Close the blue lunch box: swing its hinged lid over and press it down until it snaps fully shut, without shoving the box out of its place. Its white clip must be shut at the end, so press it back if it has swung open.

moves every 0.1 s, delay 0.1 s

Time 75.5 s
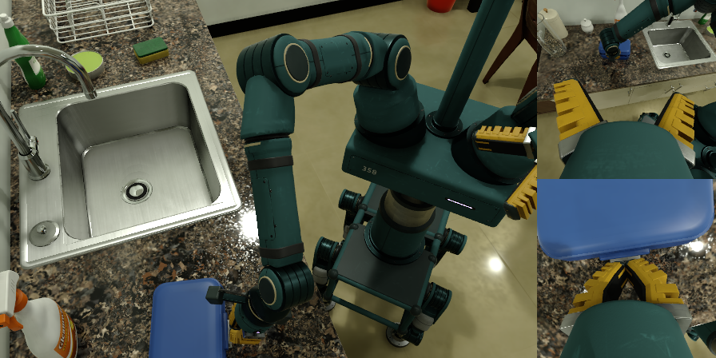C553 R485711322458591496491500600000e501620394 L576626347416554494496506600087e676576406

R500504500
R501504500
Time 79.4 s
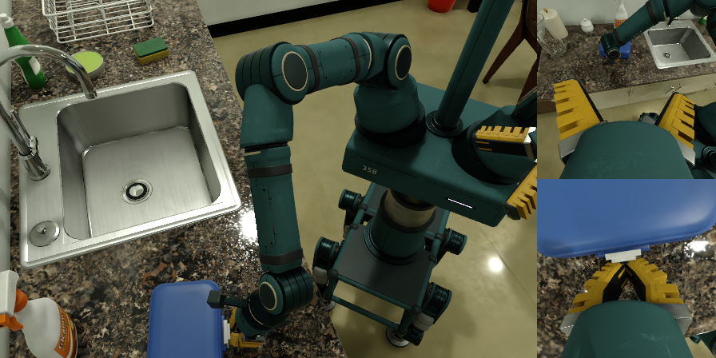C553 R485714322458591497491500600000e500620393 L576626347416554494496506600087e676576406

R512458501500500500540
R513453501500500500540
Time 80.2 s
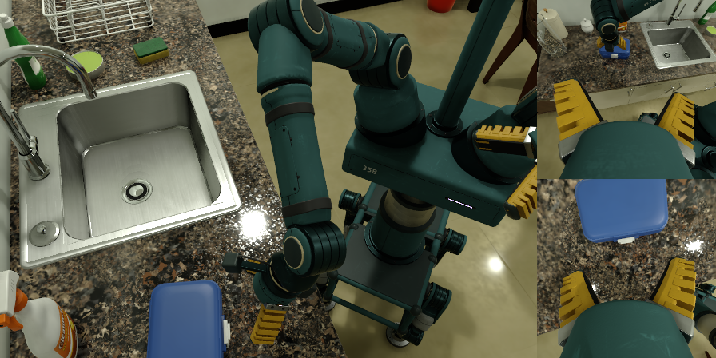C553 R494682323458591496491500600087e506604402 L576626348416554494496506600087e676576406

hold
hold
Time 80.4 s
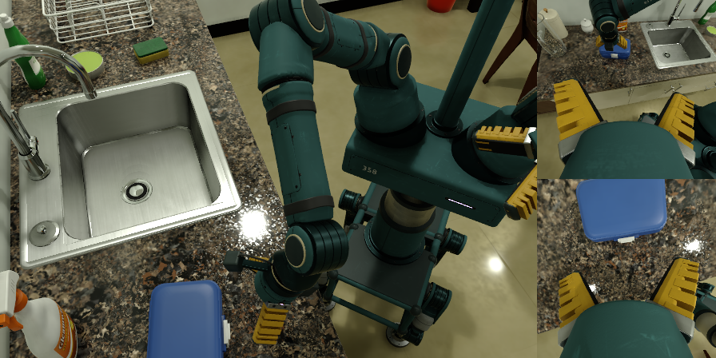C553 R494681323458591496491500600087e506604402 L576626347416554494496506600087e676576406

hold
hold
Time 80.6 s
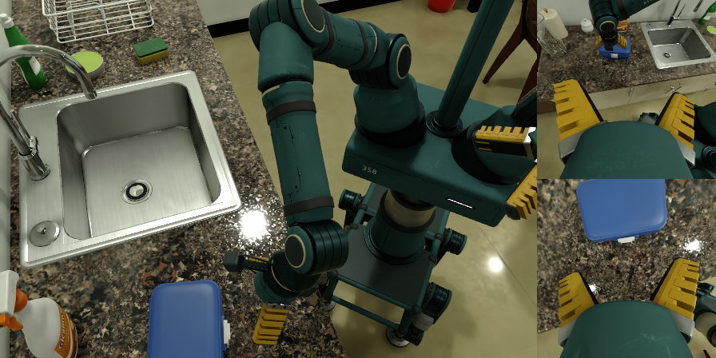C553 R494681323458591496491500600087e506604402 L576626347416554494496506600087e676576406

hold
hold
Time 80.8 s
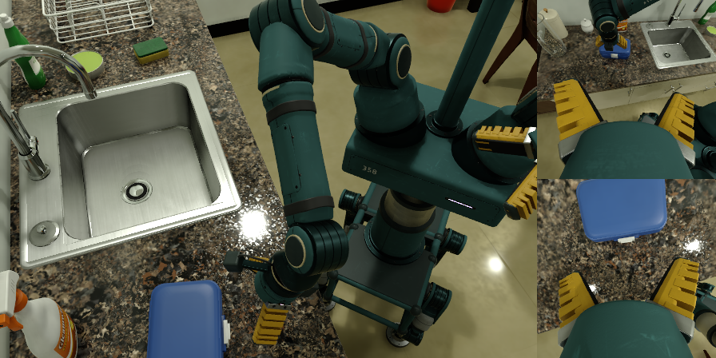C553 R494681323458591496491500600087e506604402 L576626347416554494496506600087e676576406

hold
hold
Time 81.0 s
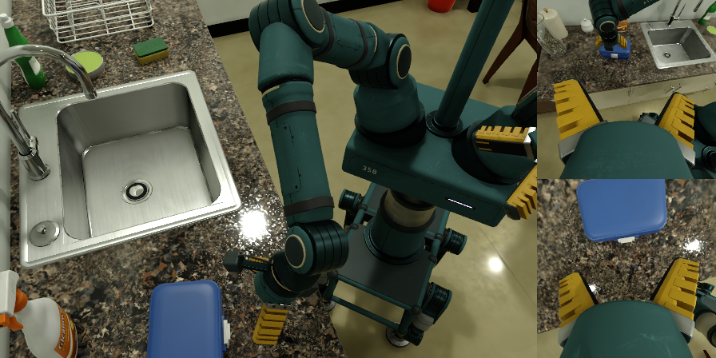C553 R494681323458591496491500600087e506604402 L576626347416554494496506600087e676576406

hold
hold
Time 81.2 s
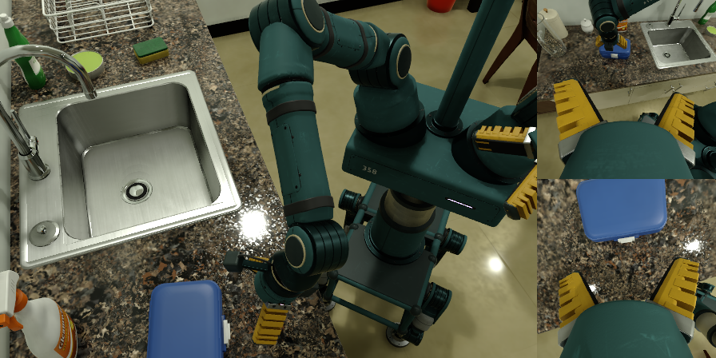C553 R494681323458591496491500600087e506604402 L576626347416554494496506600087e676576406

done
